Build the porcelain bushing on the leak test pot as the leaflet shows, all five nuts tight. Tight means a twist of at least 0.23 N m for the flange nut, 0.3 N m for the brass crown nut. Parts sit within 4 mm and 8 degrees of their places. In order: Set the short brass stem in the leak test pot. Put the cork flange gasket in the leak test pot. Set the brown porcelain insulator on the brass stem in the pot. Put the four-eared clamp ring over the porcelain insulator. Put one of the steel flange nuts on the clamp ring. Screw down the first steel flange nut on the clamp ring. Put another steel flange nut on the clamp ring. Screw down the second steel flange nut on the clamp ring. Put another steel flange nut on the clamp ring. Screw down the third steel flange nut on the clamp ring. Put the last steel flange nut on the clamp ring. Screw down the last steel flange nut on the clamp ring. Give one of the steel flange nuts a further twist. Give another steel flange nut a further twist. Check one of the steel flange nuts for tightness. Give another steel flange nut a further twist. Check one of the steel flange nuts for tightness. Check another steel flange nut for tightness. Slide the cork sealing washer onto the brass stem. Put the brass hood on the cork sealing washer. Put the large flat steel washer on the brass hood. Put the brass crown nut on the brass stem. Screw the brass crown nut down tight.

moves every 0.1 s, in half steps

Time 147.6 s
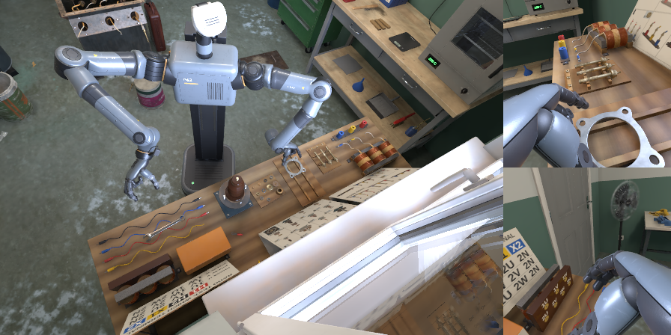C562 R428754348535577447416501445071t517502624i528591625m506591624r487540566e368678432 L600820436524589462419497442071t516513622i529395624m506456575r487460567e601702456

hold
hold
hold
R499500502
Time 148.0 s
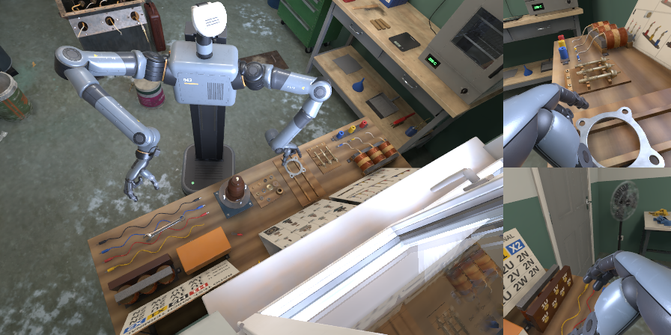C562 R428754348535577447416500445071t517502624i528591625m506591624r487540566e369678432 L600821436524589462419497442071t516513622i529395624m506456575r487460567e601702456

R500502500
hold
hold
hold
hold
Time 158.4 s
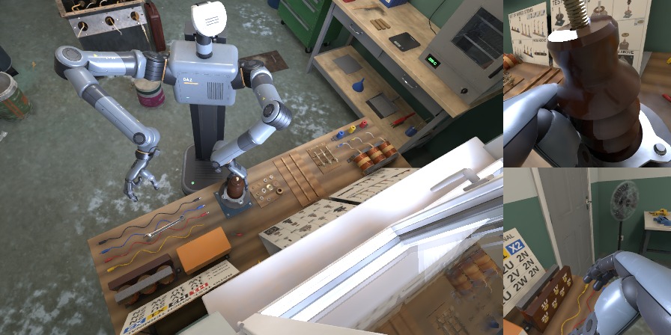C562 R428754348535577447416500445071t517502624i528591625m506591624r487540566e369677431 L522806383493594468401497514060t517505624i528402625m506455563r486457557e550691406

hold
L500500500
hold
hold
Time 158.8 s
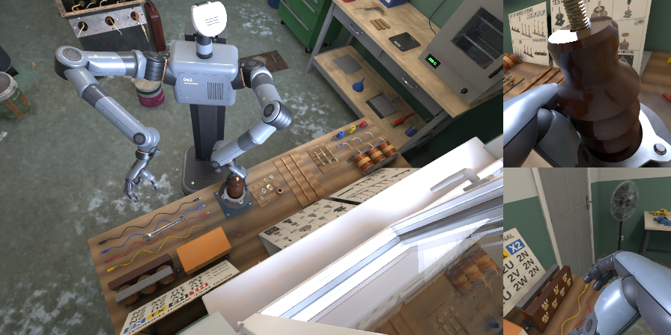C562 R428754348535577447416500445071t517502624i528591625m506591624r487540566e369677431 L522806383493594468401497514060t517505624i528402625m506455563r486457557e550691406

Lt501482502i498518502
Lt500491502i499509502
Lt501500500i500499500
Lt501501500
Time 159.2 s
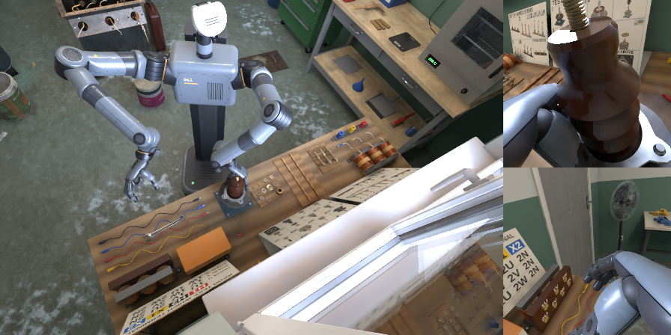C562 R428754348535577447416500445071t517502624i528591625m506591624r487540566e369677431 L522806383493594468401497514062t516506623i528400625m506455563r486457557e550691406

Lt501502500i500499500
Lt500502500i500499500
Lt500502500i500498500
Lt500505498i500496499m500501505r500502504
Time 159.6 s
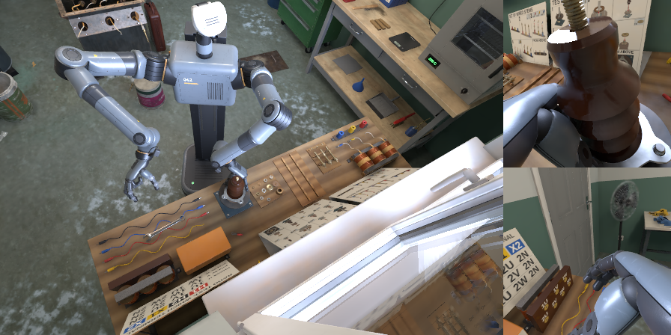C562 R428754348535577447416500445071t517502624i528591625m506591624r487540566e369677431 L522806383493594468401497514067t517509623i529397625m506455563r486457557e550691406

Lt501506498i501496498m500500506r500501505
Lt500504499m500499507r500501505
Lt500501500i500498499m500500506r500501505
Lm500501505r500501505
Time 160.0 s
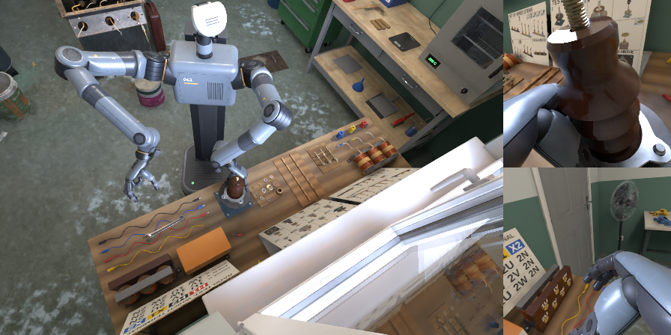C562 R428754348535577447416500445071t517502624i528591625m506591624r487540566e369677431 L522806383493594468401497514071t517514622i529397625m506456572r487459564e550691406

Lm500501504r500501504
L499490502i500496499
L500478503
L505466518500496500500
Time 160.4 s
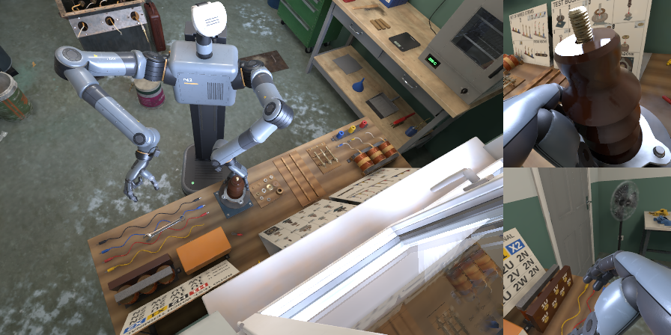C562 R428754347535577447416500445071t517502624i528591625m506591624r487540566e369677431 L522803384493594468401497513072t517513622i529394623m506456574r487460566e551689406

L510460538500488500500i500499500
L513458555500482500500i500501500
L515456562500478500500
L514464556500478500500
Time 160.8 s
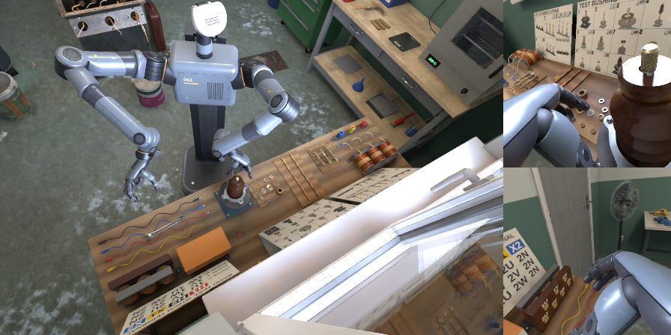C562 R428754348535577447416500445071t517502624i528591625m506591624r487540566e369677431 L525793396497594467400496500070t517513622i529398625m506456575r487460566e555683410

L511476544501484498500
L507486525501490498500
L501494508
hold
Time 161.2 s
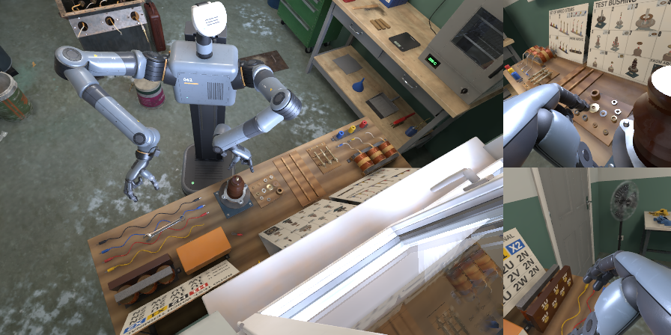C562 R428754348535577447416500445071t517502624i528591625m506591624r487540566e369677431 L526791400499594467400497493069t517513622i529399625m506456575r487460566e557681411

hold
hold
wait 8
L503502500t500499500i500498499
L514510505t500494502i500504500
